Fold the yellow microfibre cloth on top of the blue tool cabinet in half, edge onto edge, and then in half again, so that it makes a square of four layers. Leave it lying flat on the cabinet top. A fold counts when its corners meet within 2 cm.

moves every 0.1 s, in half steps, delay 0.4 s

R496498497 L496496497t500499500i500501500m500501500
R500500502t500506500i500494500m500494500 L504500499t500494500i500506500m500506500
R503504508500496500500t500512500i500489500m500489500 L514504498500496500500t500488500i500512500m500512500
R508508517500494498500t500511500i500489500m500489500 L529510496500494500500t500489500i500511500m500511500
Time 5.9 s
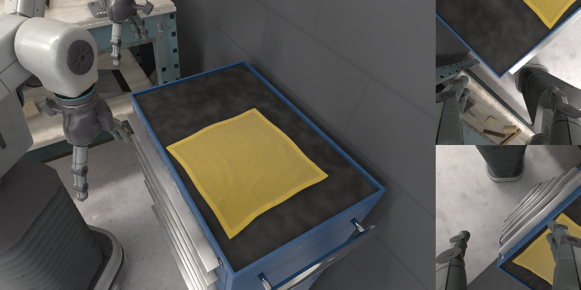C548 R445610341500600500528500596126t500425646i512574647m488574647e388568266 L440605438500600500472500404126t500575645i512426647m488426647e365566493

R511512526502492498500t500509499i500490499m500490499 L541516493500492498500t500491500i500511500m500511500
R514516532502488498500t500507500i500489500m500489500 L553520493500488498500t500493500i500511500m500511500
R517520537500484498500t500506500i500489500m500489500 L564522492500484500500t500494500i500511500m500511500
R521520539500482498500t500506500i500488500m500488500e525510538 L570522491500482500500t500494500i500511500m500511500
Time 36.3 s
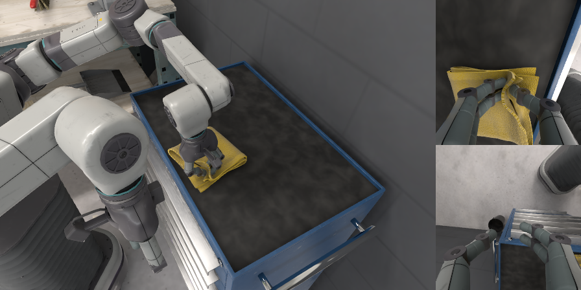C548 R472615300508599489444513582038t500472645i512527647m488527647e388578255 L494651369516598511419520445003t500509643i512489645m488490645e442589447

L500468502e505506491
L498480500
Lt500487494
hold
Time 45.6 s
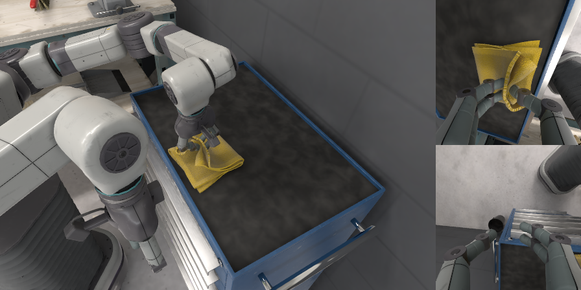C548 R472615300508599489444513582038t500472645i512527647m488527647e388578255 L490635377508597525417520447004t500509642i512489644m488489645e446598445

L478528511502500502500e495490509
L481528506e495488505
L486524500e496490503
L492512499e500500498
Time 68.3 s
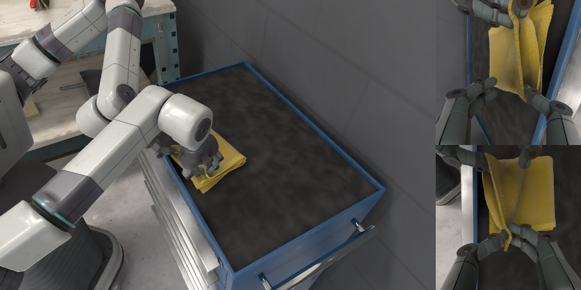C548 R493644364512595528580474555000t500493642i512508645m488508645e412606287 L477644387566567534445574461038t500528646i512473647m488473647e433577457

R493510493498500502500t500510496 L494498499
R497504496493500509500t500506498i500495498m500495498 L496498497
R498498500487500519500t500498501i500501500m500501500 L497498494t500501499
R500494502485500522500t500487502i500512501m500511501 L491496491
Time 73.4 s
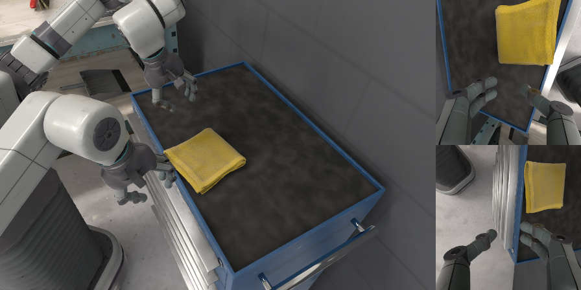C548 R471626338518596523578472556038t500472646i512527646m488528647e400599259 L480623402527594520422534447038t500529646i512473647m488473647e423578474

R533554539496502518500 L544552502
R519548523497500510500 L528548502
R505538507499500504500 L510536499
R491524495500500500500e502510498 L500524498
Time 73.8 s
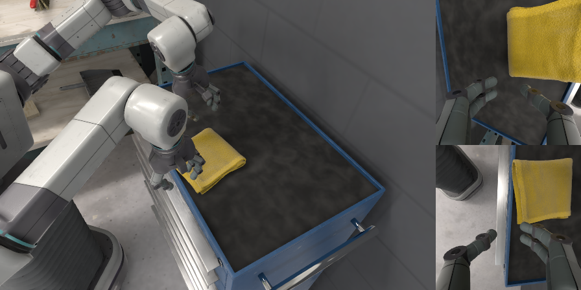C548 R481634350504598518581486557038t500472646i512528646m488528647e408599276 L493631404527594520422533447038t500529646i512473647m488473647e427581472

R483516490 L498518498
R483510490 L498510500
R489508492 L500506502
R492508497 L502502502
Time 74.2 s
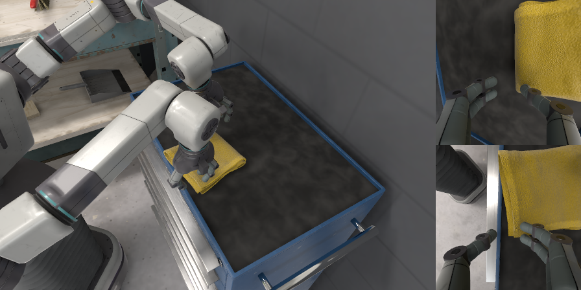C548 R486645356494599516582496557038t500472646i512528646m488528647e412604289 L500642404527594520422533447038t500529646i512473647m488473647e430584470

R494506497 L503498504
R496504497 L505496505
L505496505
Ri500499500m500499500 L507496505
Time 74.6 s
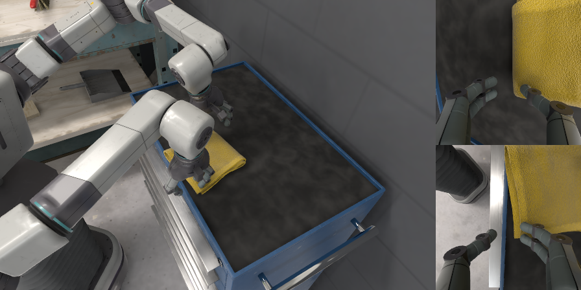C548 R484649355495599516582495557038t500472646i512528646m488528647e412605285 L501646404527594520422534447038t500529646i512473647m488473647e430585470

L507496505
L505496505
L502496502
L500496502
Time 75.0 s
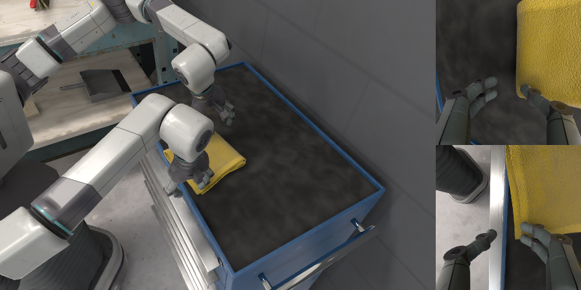C548 R484650355495599516582495557038t500472646i512528646m488528647e412606284 L502646406527594520422534447038t500529646i512473647m488473647e430586470

hold
hold
hold
R496500497m500500499 L498496498
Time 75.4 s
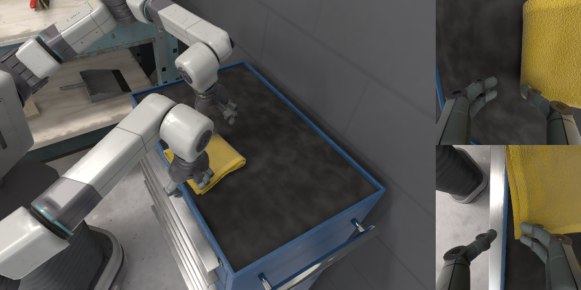C548 R484650355495599516582495557038t500472646i512527646m488527647e412606284 L504646407527594520422534447038t500529646i512473647m488473647e430586470

R496502497 L500496500
L500492500
L498488500
R496488499 L496480499
R496474497 L496472497
R491456493503500494500m500500501 L488456496e501496496
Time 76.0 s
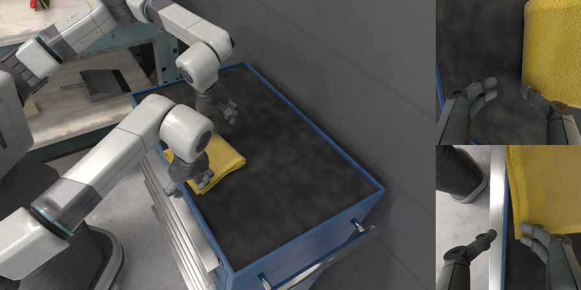C548 R484651355495599516582495557038t500472646i512527646m488527646e412606284 L504646407527594520422534447038t500529646i512473647m488473647e430586470

R482442484504500486500 L476444495
R466432463505500480500 L451436490
R452428447507500477500e462474408 L427436484
R444432436509500475500 L412440482
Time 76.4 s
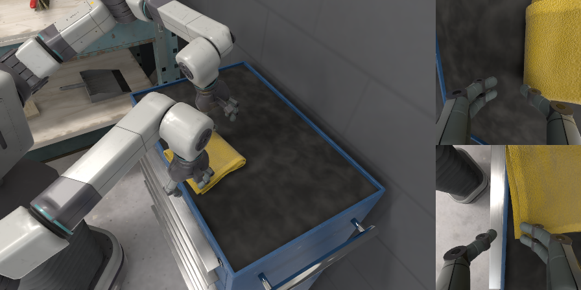C548 R484649354495599516582495557038t500472646i512527646m488527646e412605285 L505642407528594519422534447038t500529646i512473647m488473647e430585470

R440438434507500475500 L405446484
R444444436507500479500 L409454484e485490510
R451448443504498484500 L419458487
R463460457503498492500 L439466490
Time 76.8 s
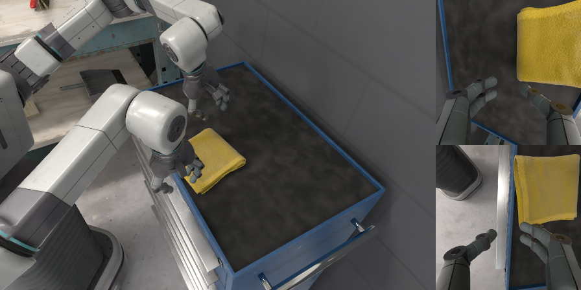C548 R478635348508598519581482556038t500472646i512527646m488527647e406600269 L495630405528594519422534447038t500529646i512473647m488473647e426581472

R474468470 L457472492
R486482484500500500500 L476484495
hold
hold
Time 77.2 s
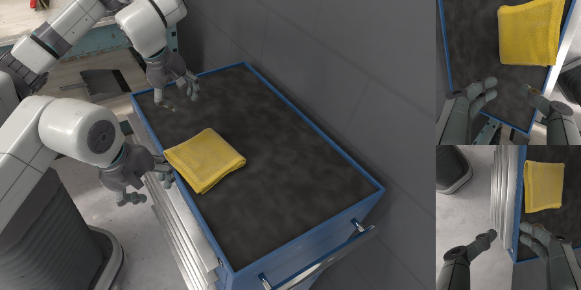C548 R466622333525594525576465555038t500472646i512527646m488527647e392598247 L474619402528594519422534447038t500529646i512473647m488473647e421577476

hold
hold
hold
hold
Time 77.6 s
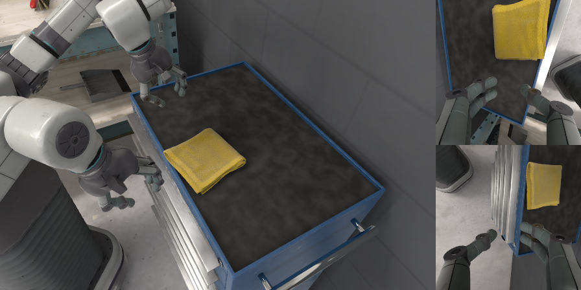C548 R463619330526593525575464555038t500472646i512527646m488527647e390598246 L470616401528594520422534447038t500529646i512473647m488473647e420576476

hold
hold
hold
hold
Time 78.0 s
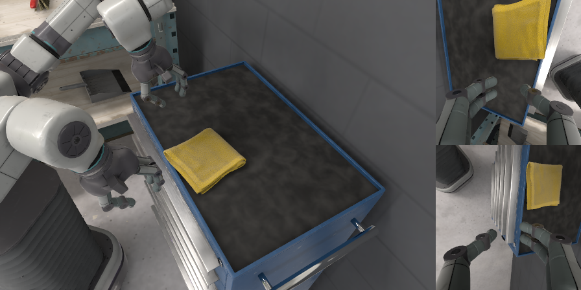C548 R463619330526593525575465555038t500472646i512527646m488527647e390598246 L470617401527594520422534447038t500529646i512473647m488473647e420576476

hold
hold
hold
hold
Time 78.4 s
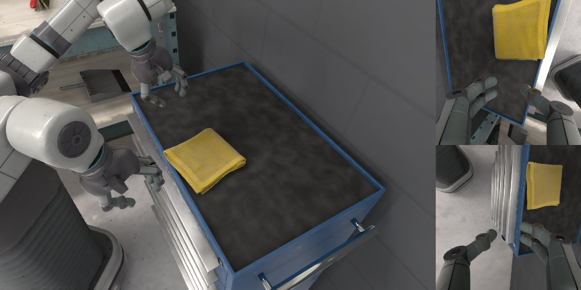C548 R463619330526593525575465555038t500472646i512527646m488527647e390598246 L471617401527594520422534447038t500529646i512473647m488473647e420576476

done
